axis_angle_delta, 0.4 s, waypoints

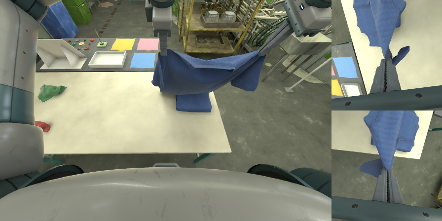R 555 -387 1309, 28 0 -96, 96 2 28, 2. L 555 5 1311, 29 0 -96, -96 1 -29, 2. Base. Head 0 58. Camera 125 -2 1559, 53 0 -85, 0 -100 0

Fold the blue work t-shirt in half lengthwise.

right position: 1.3 -0.1 3.1; rotation: 0.06 -0.84 -0.53 2.1; gripper: 0.0
left position: 1.2 0.0 3.2; rotation: -0.07 -0.84 0.54 1.9; gripper: 0.0
base: 0.0 0.0 0.0
